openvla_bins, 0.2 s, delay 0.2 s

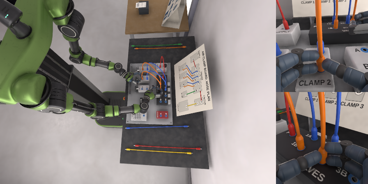R 194 -27 1183, 84 -45 30, 54 72 -44, 4, tips 0 -9 128, 12 12 131, -12 12 132. L 40 -120 1238, 99 10 13, -7 98 -20, 4, tips 0 8 128, 12 -13 131, -12 -13 132. Base. Camera 2014, -11 -33 -94

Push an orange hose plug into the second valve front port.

127 125 122 128 128 128 0 128 128 128 128 128 128 128 128 128 128 126 122 128 128 128 0 128 128 128 128 128 128 128 128 128 128 128 128
